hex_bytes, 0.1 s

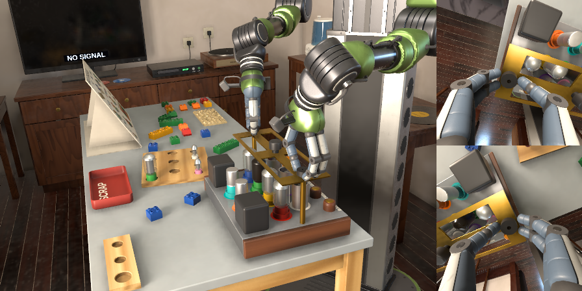R 72 390 1080, 0 100 2, 5 -2 100, 28, tips 0 -23 145, 12 22 146, -12 22 146. L 155 389 804, 0 100 -1, -48 1 88, 28, tips 0 23 145, 12 -22 146, -12 -22 146. Base. Camera 570, -2 38 93, 100 6 0

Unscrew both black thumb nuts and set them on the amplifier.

8077F78038037F0812D5E8008008008008008008008008008008008008067EF815D6E800800800800800800800800800800800800
